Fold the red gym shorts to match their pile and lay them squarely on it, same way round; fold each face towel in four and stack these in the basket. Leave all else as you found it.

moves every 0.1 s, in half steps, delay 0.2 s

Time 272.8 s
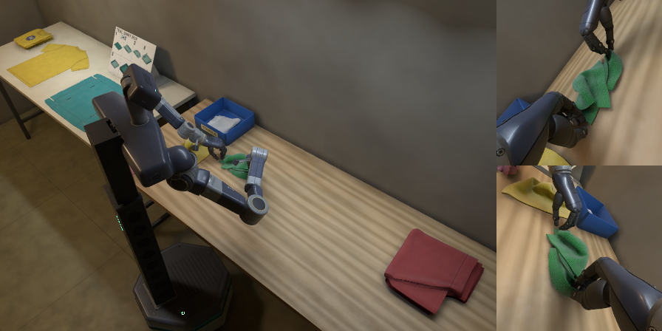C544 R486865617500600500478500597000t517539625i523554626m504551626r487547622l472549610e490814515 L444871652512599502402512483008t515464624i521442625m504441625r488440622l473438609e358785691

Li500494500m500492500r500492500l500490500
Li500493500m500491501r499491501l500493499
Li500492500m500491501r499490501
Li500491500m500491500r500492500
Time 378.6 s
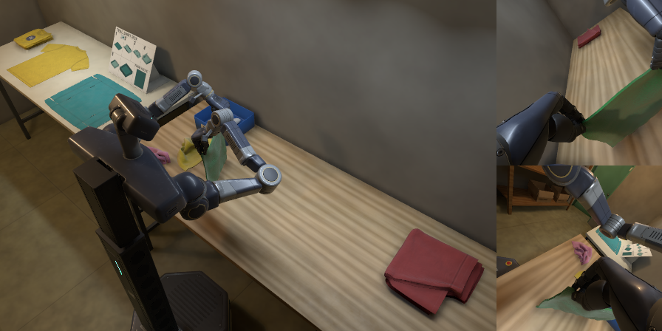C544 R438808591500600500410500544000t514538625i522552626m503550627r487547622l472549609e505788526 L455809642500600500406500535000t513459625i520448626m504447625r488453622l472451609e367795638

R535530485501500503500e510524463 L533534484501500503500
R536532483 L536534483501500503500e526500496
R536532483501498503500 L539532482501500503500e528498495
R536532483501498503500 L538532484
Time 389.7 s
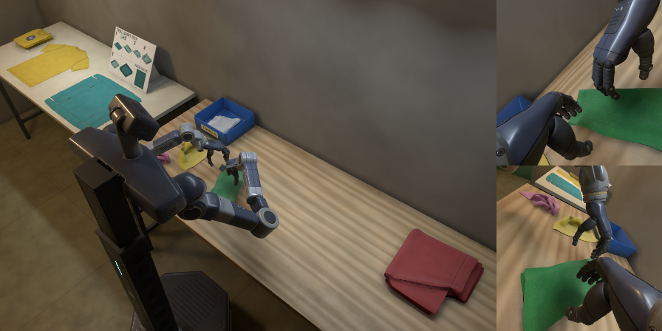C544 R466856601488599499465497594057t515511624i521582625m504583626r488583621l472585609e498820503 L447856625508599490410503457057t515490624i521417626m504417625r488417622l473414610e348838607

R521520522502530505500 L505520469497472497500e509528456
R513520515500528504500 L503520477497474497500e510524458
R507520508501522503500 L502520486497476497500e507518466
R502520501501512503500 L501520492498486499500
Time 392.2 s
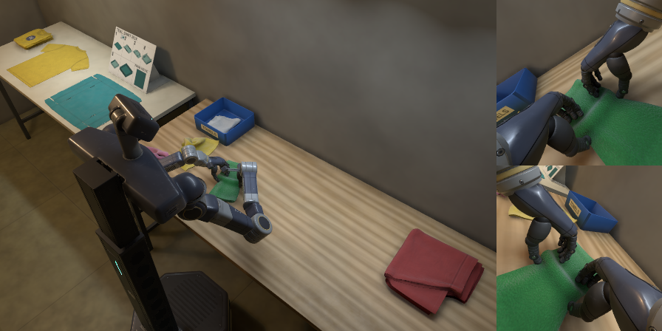C544 R471870608483598504496495600037t515520625i521570625m505575626r488573621l472569609e493827503 L450870616515598491428505431037t516481624i521429626m505427625r488428622l473425609e349847589

Rt500505500i500494500m500494500r500496500l501495500 Lt500495500i500507500m499506500r500506500l500505500
Rt500506500i500494500m500494500r499496500l501495500 Lt500495500i500507500m499506500r500506500l500505500
Rt500506500i500494500m500494500r499496500l500495500 Lt500495500i500508499m500506499r500506500l500505500
Rt500506500i500494500m500493500r500496500l500495500 Lt500495500i500508499m500507499r500506499l500505500
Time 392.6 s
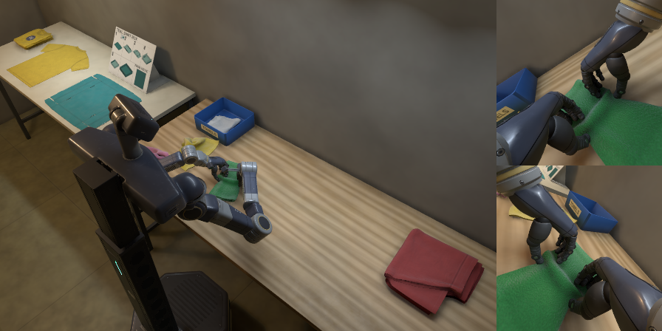C544 R471870608483598504496495600027t515525625i521564626m504570626r488568621l472563609e493827503 L450870616516598491428505431027t515476625i521437626m504430626r488434622l473431609e349847589

Rt500506499i500493499m500493499r500495500l500495500 Lt500494500i500507499m500507499r500506499l500505500
Rt500506500i500493500m500493499r500495500l500495500 Lt499494500i500506500r500506500l500505500
Rt500506500i500493500m500493499r500495500l500495500 Lt499494500i500506500m500506500l500505500
Ri500493499m499494499r500495500l500495500 Lt499493500i500507499m500506500r500505500l500505500
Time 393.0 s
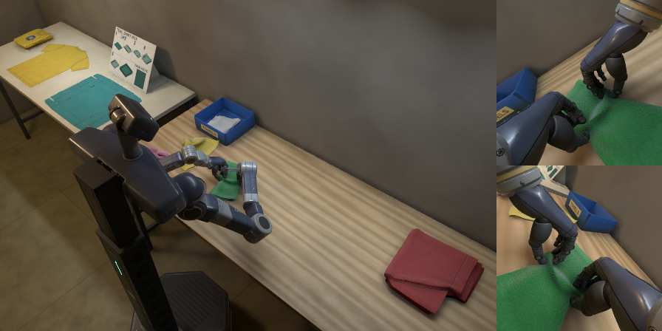C544 R471870608483598504496495600015t515531625i521558626m505565626r487563621l472557609e493827503 L450870616516598491428505431016t516472625i521445626m504436626r488441621l473437609e349847589

Rt500507499i500491498m499493499r500495500l500495500 Lt500492500i500508498m500506500r500506500l500505500
Rt500509499i500495498m500493499r500495500l500496500 Lt500491499m500507499r500506500l500505500
Rt500505498m500498499r500494500l500499500 Lt500494499i499504499m500503499r500506500l500506500
Rt500517495i499489496m500495498r500491500 Lt501483494i498510496m500506497r500505499l500507500
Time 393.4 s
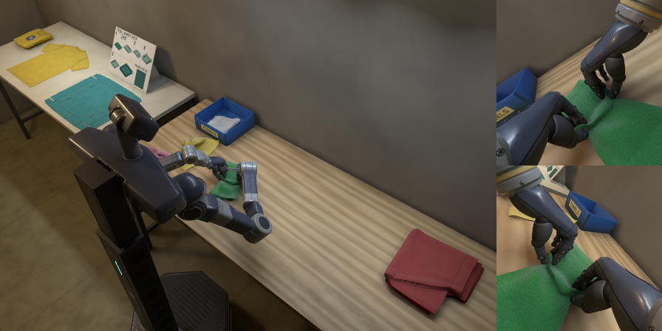C544 R471870608483598504496495600010t516533626i522554627m504561626r487558622l472551609e493827503 L450870617516598491428505431008t515468626i522449626m504440627r488447622l472443609e349847590

Rt502530488i498483493m500491496r500492500l501500500 Lt502472489i497516493m500509496
Rt503538483i497479491m501488495 Lt504464483i497520490m501511495
Rt503537483 Li497519491
Rl500499500 Li495518491
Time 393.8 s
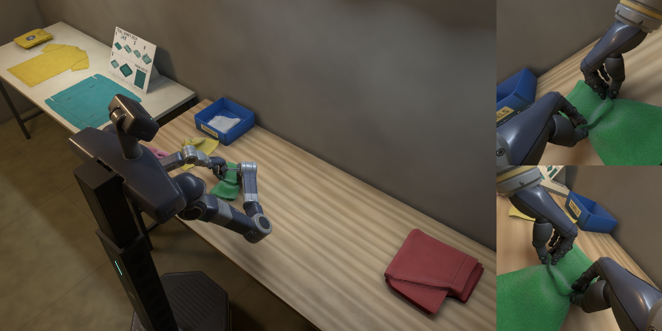C544 R471870608483598504496495600006t517534626i523551626m504558625r487549622l472550609e493827503 L450870616515598491428505431003t516466625i523451625m504445624r488452622l472450609e349847590

hold
R503504497
hold
hold
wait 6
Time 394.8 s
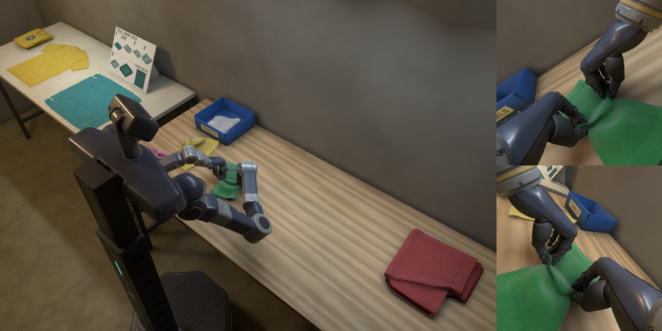C544 R471870608483598504496495600004t516535625i522552626m505556624r487547622l472549609e493827503 L449870616515598491428505431002t516464625i523450626m505446624r488452622l472451609e349847589

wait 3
R503492497 L498492499
R503480497e510488502 L498478499
R501470498e514484504 L498468499
R501460498e514482504 L498462499
R499454497e515482507 L498456499
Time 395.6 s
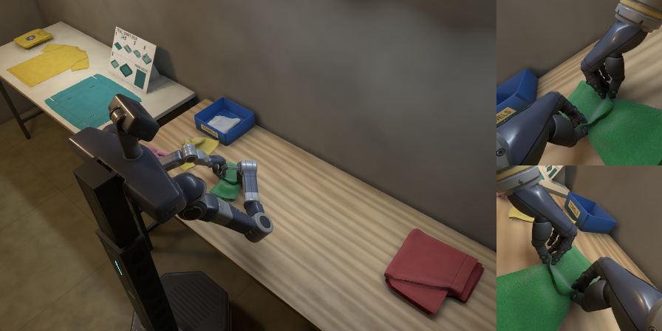C544 R471866608483598504496496600003t516535625i522552626m505555624r487547622l472549609e494825503 L450866616515598491428505431001t516464625i523449626m505446624r488453622l472451609e350846592

R499450497e515480507 L498450499
R501446498e516478509 L498448499
R500446500500500500500e515476511 L498446499
R498446499e515476511 L498446499
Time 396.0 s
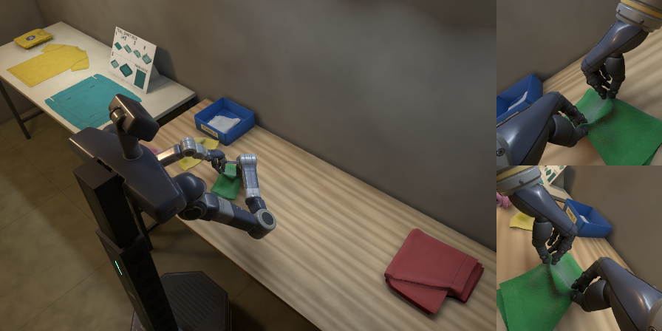C544 R471855608483598504496495600003t516536625i522552626m505555624r487547622l472549609e497821505 L450855616515598491428505431001t516464625i523449626m505446624r488453622l472451609e353843600

R499444497 L498446499
R499446497 L496448498
R496450498 L498450499
R498454499 L498454499
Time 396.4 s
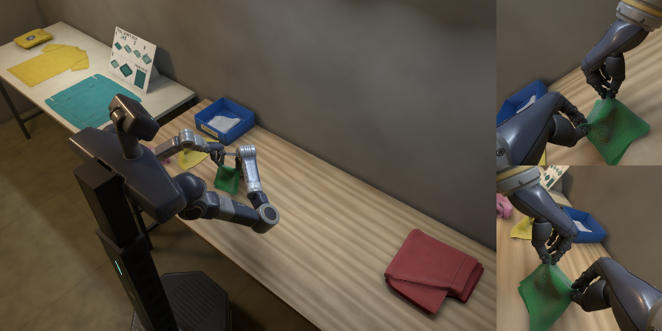C544 R471843608483598504496495600003t516536625i522552626m505555624r487547622l472549609e500816507 L450843616515598491428505431001t516464625i523449626m505446624r488453622l472451609e357838608

R501460498 L499460497
R499466497 L499466497e515478526
R498472499 L499472497e512480523
R496484498 L498484499
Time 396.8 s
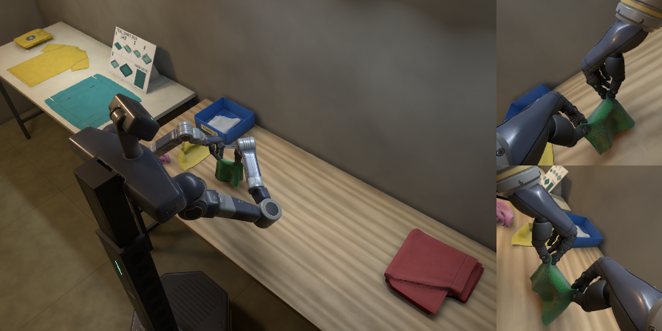C544 R471835608483598504497495600003t516536625i522552626m505555624r487547622l472549609e502812509 L450835616515598491428505431001t516464625i523449626m505446624r488453622l472451609e362833614

hold
hold
hold
hold
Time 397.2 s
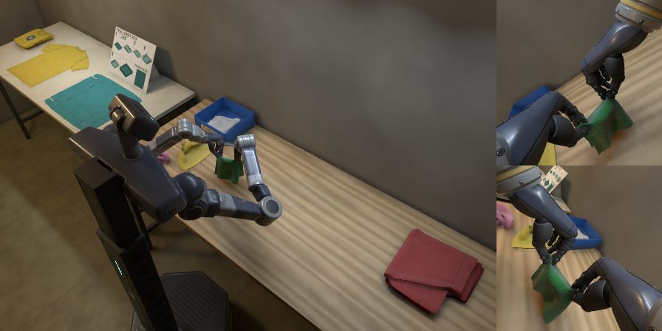C544 R471833608483598504496495600003t516536625i522552626m505555624r487547622l472549609e503811510 L450833616515598491428505431001t516464625i523449626m505446624r488453622l472451609e362832616

hold
L496500500
hold
L498500499
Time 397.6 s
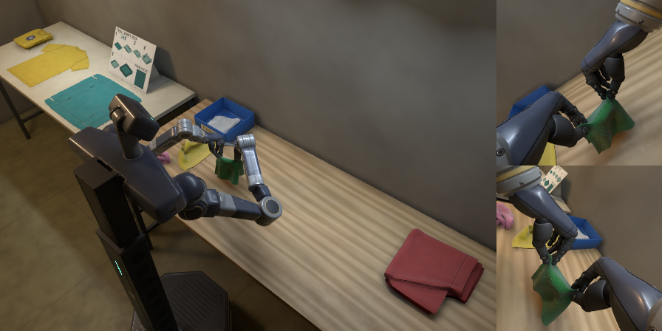C544 R471833608483598504496495600003t516536625i522552626m505555624r487547622l472549609e503811510 L449833616515598491428505431001t516464625i523449626m505446624r488453622l472451609e362832616

hold
hold
hold
hold
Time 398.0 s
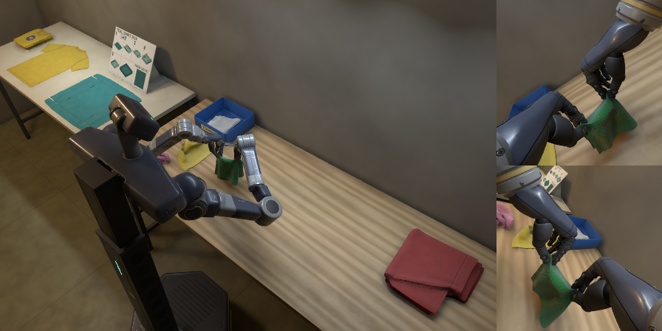C544 R471833608483598504496495600003t516536625i522552626m505555624r487547622l472549609e503811510 L449833617515598491428505431001t516464625i523449626m505446624r488453622l472451609e362832616

hold
hold
hold
hold
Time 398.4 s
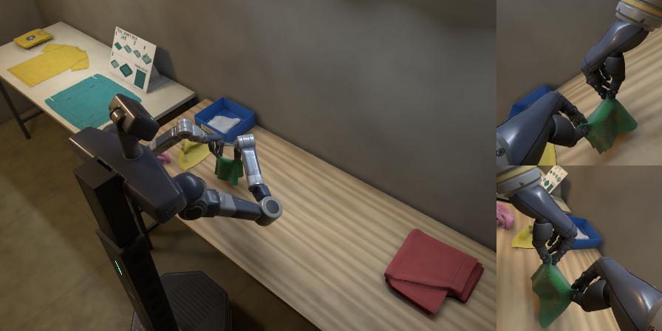C544 R471833608483598504496495600003t516536625i522552626m505555624r487547622l472549609e503811510 L449833617515598491428505431001t516464625i523449626m505446624r488453622l472451609e362832616

hold
hold
hold
hold
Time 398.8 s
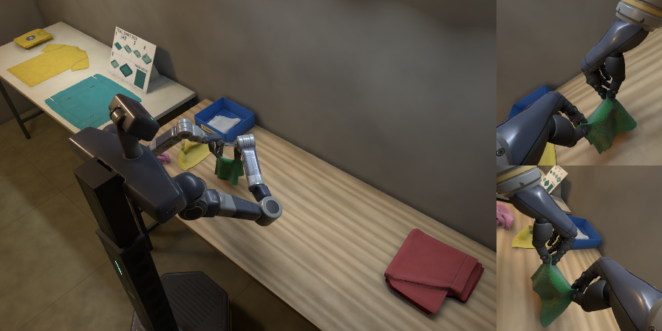C544 R471833608483598504496495600003t516536625i522552626m505555624r487547622l472549609e503811510 L449833617515598491428505431001t516464625i523449626m505446624r488453622l472451609e362832616

hold
hold
hold
hold
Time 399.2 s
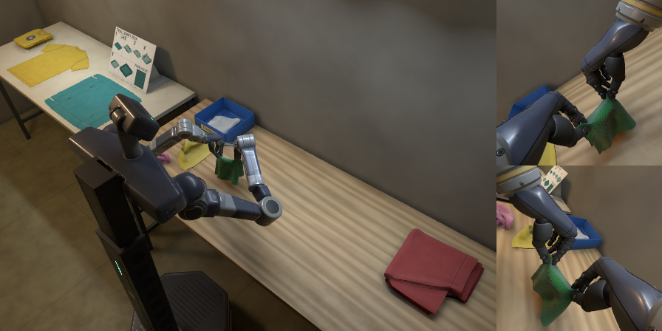C544 R471833608483598504496495600003t516536625i522552626m505555624r487547622l472549609e503811510 L449833617515598491428505431001t516464625i523449626m505446624r488453622l472451609e362832616

hold
hold
hold
hold
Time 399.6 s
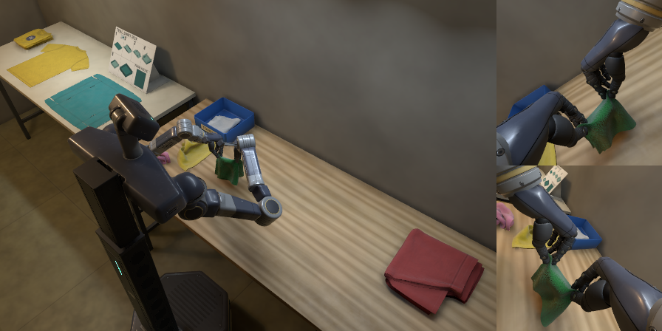C544 R471833608483598504496495600003t516536625i522552626m505555624r487547622l472549609e503811510 L449833617515598491428505431001t516464625i523449626m505446624r488453622l472451609e362832616

hold
hold
hold
hold
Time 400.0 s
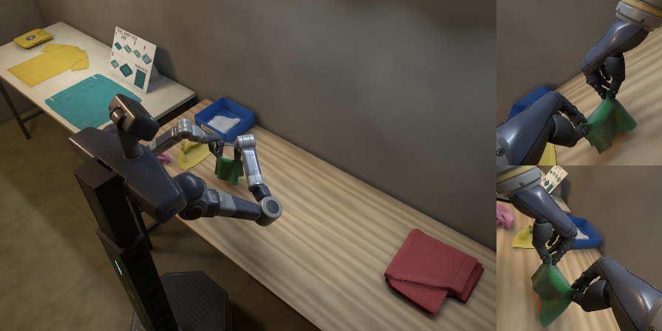C544 R471833608483598504496495600003t516536625i522552626m505555624r487547622l472549609e503811510 L449833617515598491428505431001t516464625i523449626m505446624r488453622l472451609e362832616

hold
hold
hold
hold
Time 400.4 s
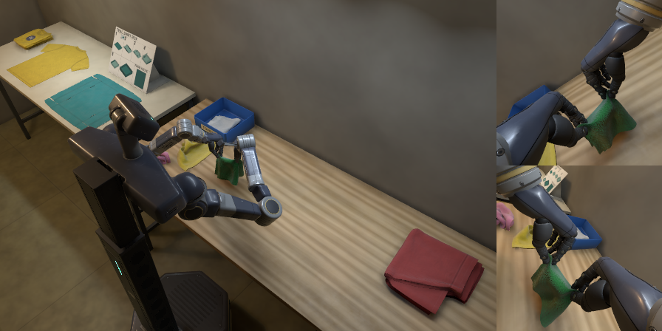C544 R471833608483598504496495600003t516536625i522552626m505555624r487547622l472549609e503811510 L449833617515598491428505431001t516464625i523449626m505446624r488453622l472451609e362832616

hold
hold
hold
hold
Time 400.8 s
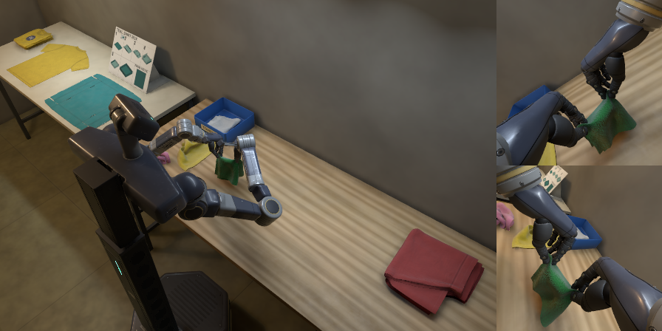C544 R471833608483598504496495600003t516536625i522552626m505555624r487547622l472549609e503811510 L449833617515598491428505431001t516464625i523449626m505446624r488453622l472451609e362832616

hold
hold
hold
hold
hold
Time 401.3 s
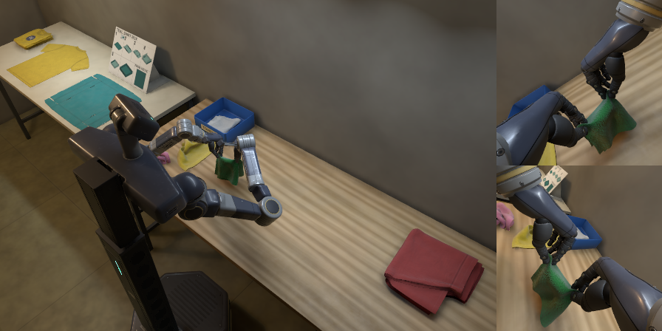C544 R471833608483598504496495600003t516536625i522552626m505555624r487547622l472549609e503811510 L449833617515598491428505431001t516464625i523449626m505446624r488453622l472451609e362832616

R498494499500506500500 L498494504498502499500
R497488501499512502500 L499488508498504499500
R497482503499516502500 L499482513498506499500
R497480503501518503500e505486509 L498480514498506499500
R496476505500520504500 L500478515496508500500
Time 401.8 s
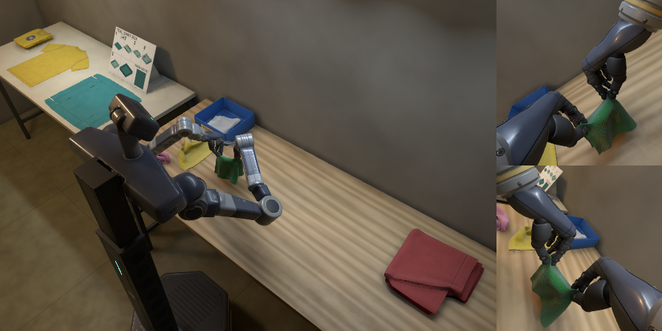C544 R470831608482598505504496600003t516536625i522552626m505555624r487547622l472549609e503810511 L450831618515598489426504433001t516464625i523449626m505446624r488453622l472451609e362831617

R496474505498524504500 L499474517496508500500
R494474504498526504500 L498472519496508498500
R492472503500526504500m500494498 L499472522496510498500
R494472504501526503500 L500472520496510498500
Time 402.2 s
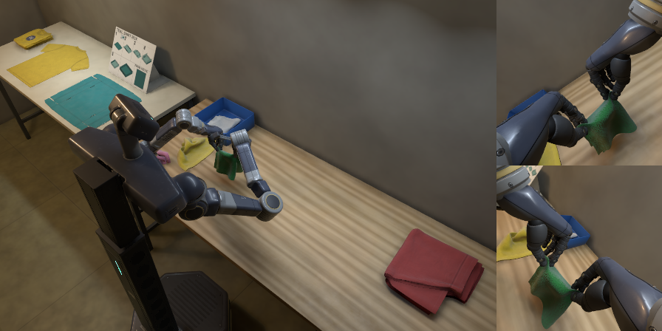C544 R470825610480598508522497597003t515536625i522552626m505555624r487547622l472549609e504807514 L450825622515598485422502437001t516464625i523449626m505446624r488453621l472451609e363828620

R494472504498526504500 L500472520498508499500
R494472504498524504500 L500474520498508499500
R494474504499524502500 L500476520496510500500
R495478502499522502500 L499476517496508500500
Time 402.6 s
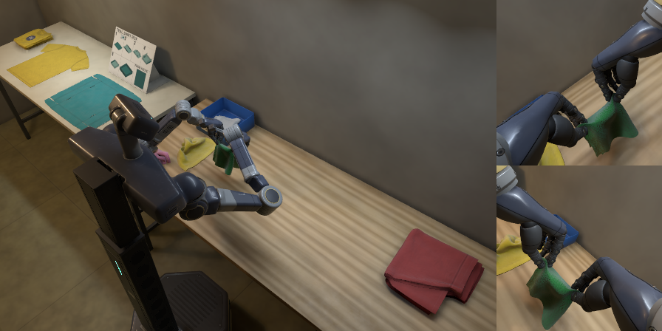C544 R468819611479597512541498591002t514536625i522552626m505555624r487547622l472549609e503804519 L450820627514597482418501443001t516464625i523449626m505446624r488453621l472451609e363823624

R497480503501520503500e502478516 L498478514498506499500
R497482501501516503500e500482515 L499484513498506499500
R498484499499512502500 L498486510498504499500
L498492505500502500500
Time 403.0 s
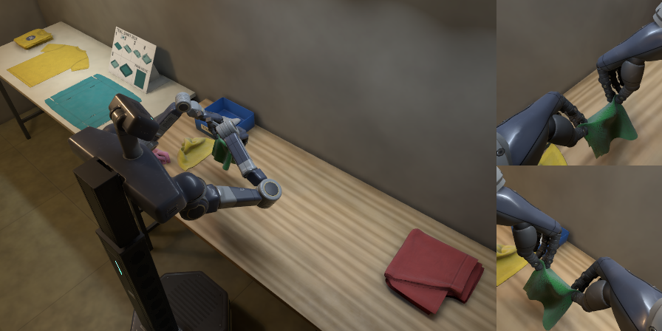C544 R467815613479597515555499584002t514536625i522552626m505555625r487547622l472549609e503800523 L450815630514597478415500448001t516464625i523449626m505446624r488453621l472451609e364820627

hold
R502500496500500500500
hold
hold
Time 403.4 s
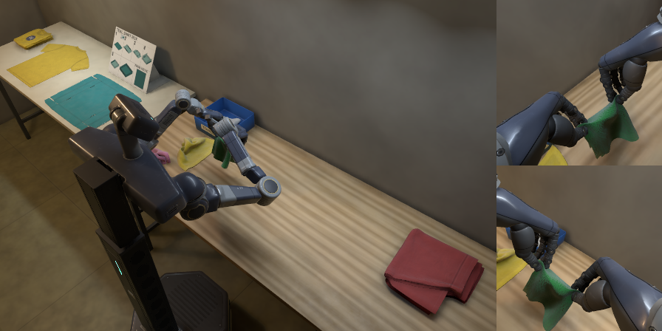C544 R467814613479597516558499582002t514536625i522552626m505555625r487547622l472549609e503799525 L450814631514596478414500449001t516464625i523449626m505446624r488453621l472451609e365819627

hold
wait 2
B501501500
B504507501
B510516504
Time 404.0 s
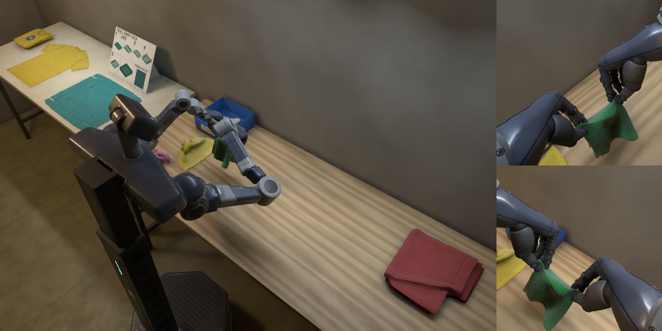C544 R467814613479597516558499582002t514536625i522552626m505555625r487547622l472549609e503799525 L450814631514596478414500449001t516464625i523449626m505446624r488453621l472451609e364819627

B516527506
B521536508
B525543509
B529549510
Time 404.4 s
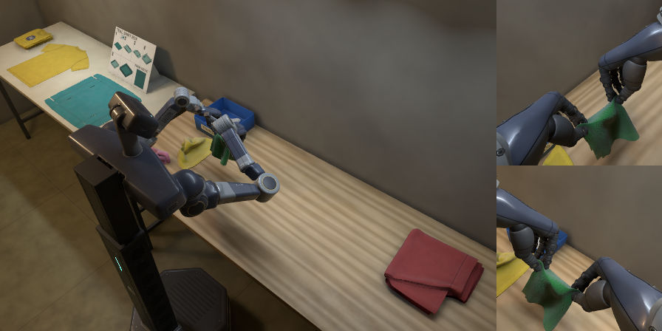C544 R463814623479596516557499582002t514536625i522552626m505555625r487547622l472549609e499799539 L446814641514597478415500448001t516464625i523449626m505446624r488453621l472451609e359819639

B531553511
B532554512
B532553512
B530551511
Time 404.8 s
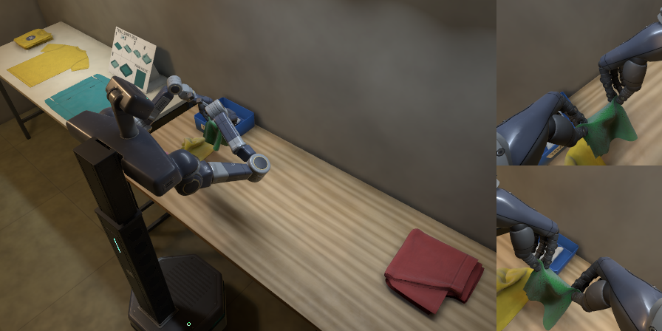C544 R452814651478596515554499584002t514536625i522552626m505555625r487547622l472549609e490799568 L434814668515596478417500445001t516464625i523449626m505446624r488453621l472451609e347819664

B527547510
B524541509
B520534507
B515525505
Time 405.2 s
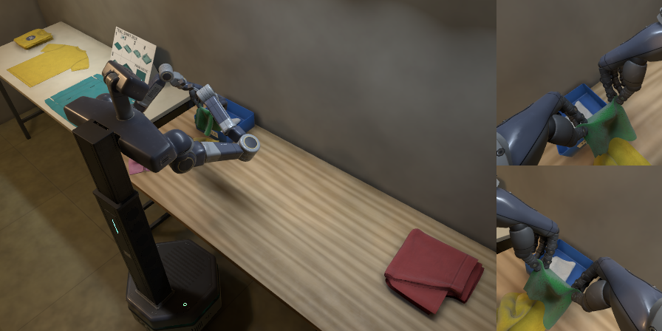C544 R437814681478597514551499586002t514536625i522552626m505555625r487547622l472549609e481799595 L419814697516596479419500442001t516464625i523449626m505446624r488453621l472451609e334819686

B509515503
hold
R505498489
hold
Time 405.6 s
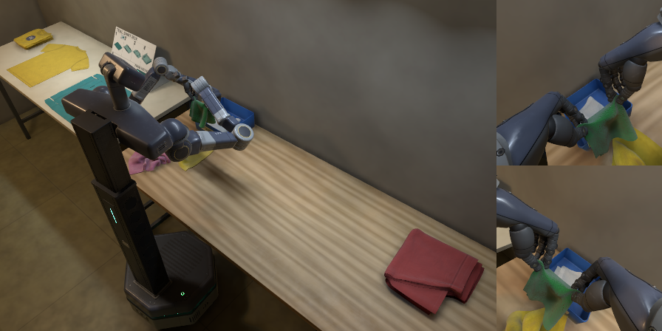C544 R433814690478597513550499587002t514536625i522552626m505555624r487547622l472549609e477799604 L415814706516596479419500441001t516464625i523449626m505446624r488453621l472451609e330819694

L498500499
hold
hold
hold
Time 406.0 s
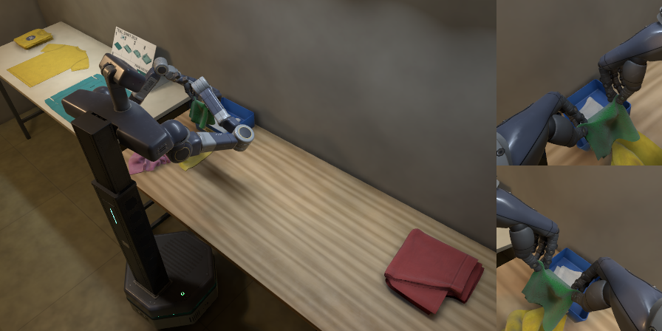C544 R434814688478596514550499587002t514536625i522552626m505555625r487547622l472549609e477799604 L415814705516597479419500441001t516464625i523449626m505446624r488453621l472451609e330819693

hold
R500498496500500500500 L500498496500500500500
hold
hold
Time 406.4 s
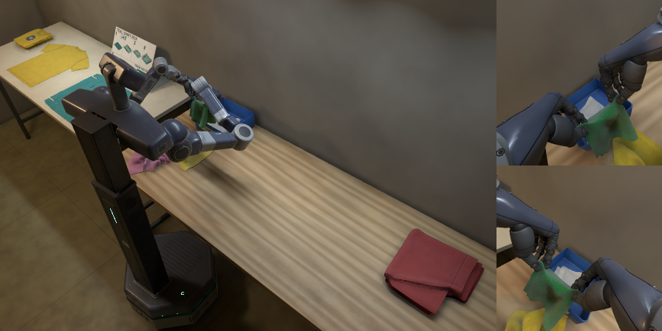C544 R433814689478597514550499587002t514536625i522552626m505555625r487547622l472549609e477799604 L415814705516596479419500441001t516464625i523449626m505446624r488453621l472451609e330819693

hold
hold
hold
hold
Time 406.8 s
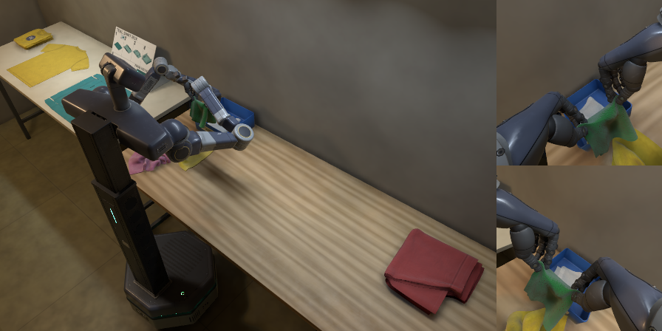C544 R433814689478597514550499587002t514536625i522552626m505555625r487547622l472549609e477799604 L415814705516596479419500441001t516464625i523449626m505446624r488453621l472451609e330819693

hold
hold
hold
hold
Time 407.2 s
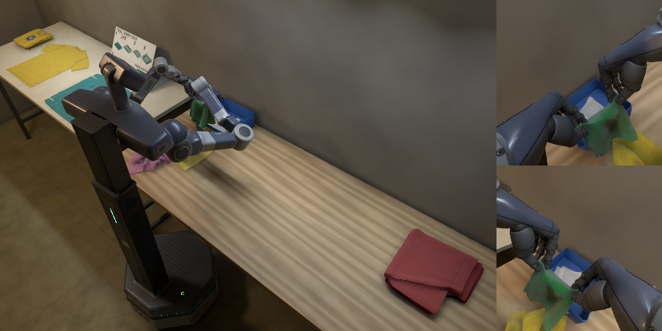C544 R433814689478597514550499587002t514536625i522552626m505555625r487547622l472549609e477799604 L415814705516596479419500441001t516464625i523449626m505446624r488453621l472451609e330819693

hold
hold
hold
hold
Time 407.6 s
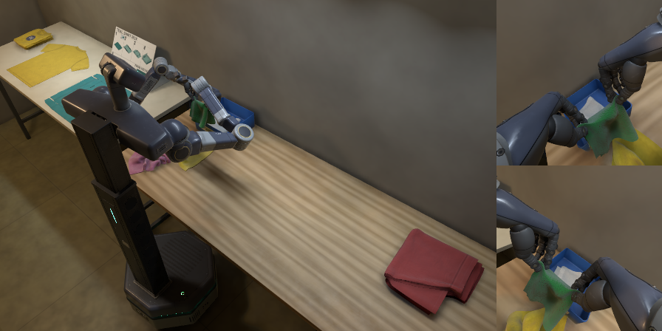C544 R433814689478597514550499587002t514536625i522552626m505555625r487547622l472549609e477799604 L415814705516596479419500441001t516464625i523449626m505446624r488453621l472451609e330819693

hold
hold
hold
hold
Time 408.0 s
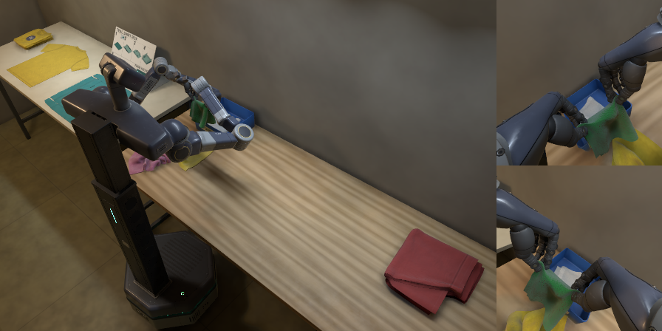C544 R433814689478597514550499587002t514536625i522552626m505555625r487547622l472549609e477799604 L415814705516596479419500441001t516464625i523449626m505446624r488453621l472451609e330819693

hold
hold
hold
hold
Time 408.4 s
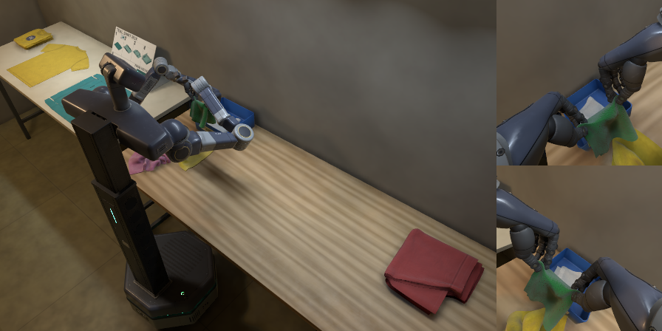C544 R433814689478597514550499587002t514536625i522552626m505555625r487547622l472549609e477799604 L415814705516596479419500441001t516464625i523449626m505446624r488453621l472451609e330819693

hold
hold
hold
hold
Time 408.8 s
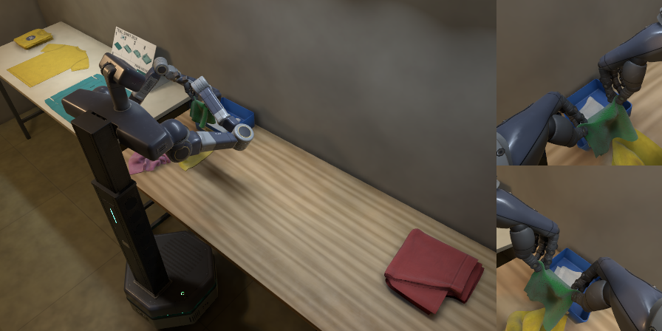C544 R433814689478597514550499587002t514536625i522552626m505555625r487547622l472549609e477799604 L415814705516596479419500441001t516464625i523449626m505446624r488453621l472451609e330819693

hold
hold
hold
hold
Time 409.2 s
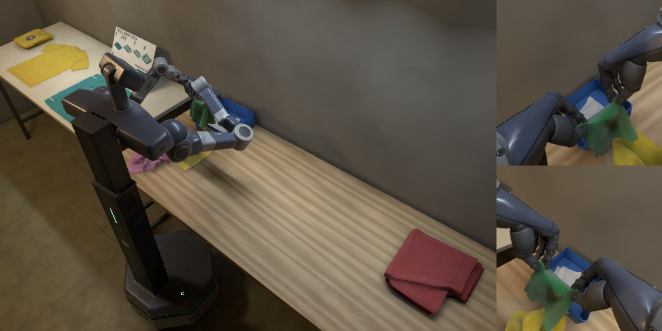C544 R433814689478597514550499587002t514536625i522552626m505555625r487547622l472549609e477799604 L415814705516596479419500441001t516464625i523449626m505446624r488453621l472451609e330819693

hold
hold
hold
hold
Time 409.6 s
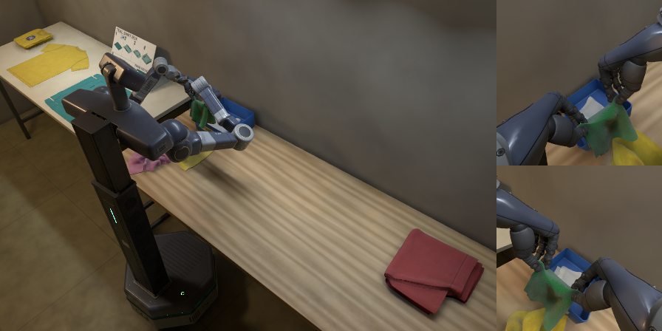C544 R433814689478597514550499587002t514536625i522552626m505555625r487547622l472549609e477799604 L415814705516596479419500441001t516464625i523449626m505446624r488453621l472451609e330819693

hold
hold
hold
hold
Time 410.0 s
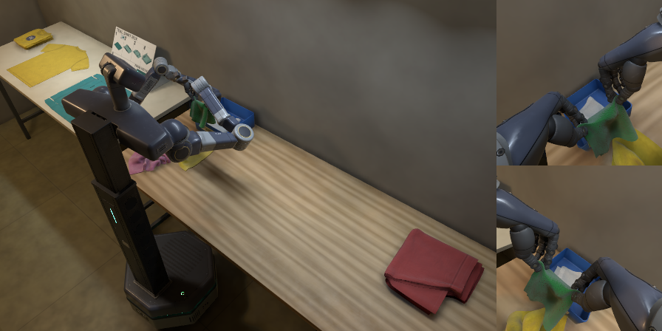C544 R433814689478597514550499587002t514536625i522552626m505555625r487547622l472549609e477799604 L415814705516596479419500441001t516464625i523449626m505446624r488453621l472451609e330819693

hold
hold
hold
hold
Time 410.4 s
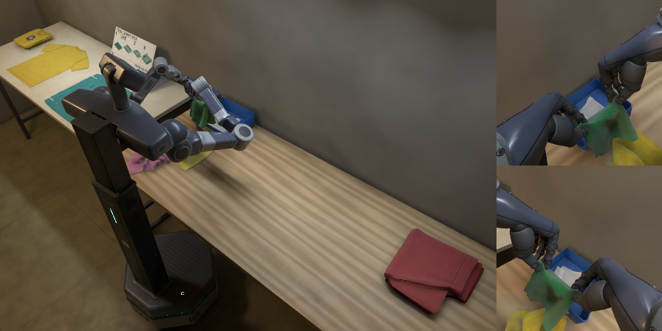C544 R433814689478597514550499587002t514536625i522552626m505555625r487547622l472549609e477799604 L415814705516596479419500441001t516464625i523449626m505446624r488453621l472451609e330819693

hold
hold
hold
hold
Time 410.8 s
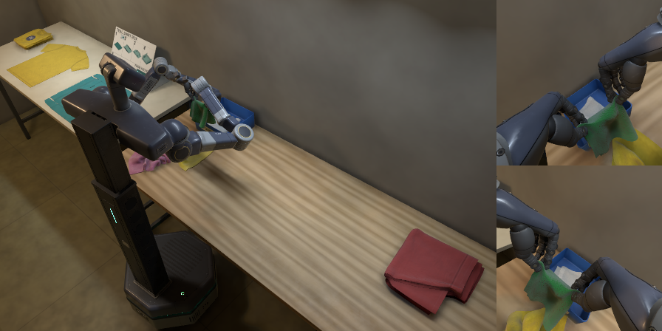C544 R433814689478597514550499587002t514536625i522552626m505555625r487547622l472549609e477799604 L415814705516596479419500441001t516464625i523449626m505446624r488453621l472451609e330819693

hold
R512500508502500501500 L510498511502502501500
R523500521501500503500 L521498522504504502500
R532500527501500503500 L529500528505504502500
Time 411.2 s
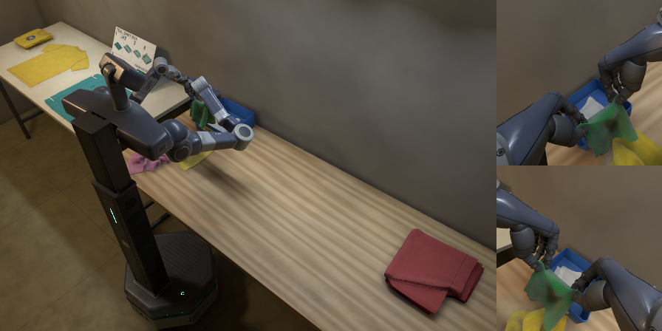C544 R434814690478596514550499586002t514536625i522552626m505555625r487547622l472549609e477799604 L416814706516597479419500442001t516464625i523449626m505446624r488453621l472451609e331819694

R534500531503500503500 L531500534506504505500
R536500532502500505500 L533500534506504505500
R534500531502500505500 L533500534507506503500
R532500527505500504500e500498500 L527500532509506504500
